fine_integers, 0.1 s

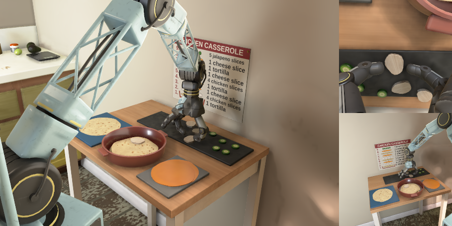R 787 -50 887, -1 -1 -100, 31 95 -1, 47, tips 0 -36 158, 30 124 157, 0 34 160, -30 125 157. Base. Camera -273 -534 1496, 80 44 -40, 49 -87 2
78677,-4958,88706,-4863,-30979,147,4681,0,-3624,15783,3034,12434,15658,0,3387,15997,-3034,12456,15717,0,0,0

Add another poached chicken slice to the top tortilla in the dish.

78440,-4993,88289,-3905,-31117,151,4723,0,-3579,15799,3034,12382,15735,0,3345,15988,-3034,12457,15732,8,0,1
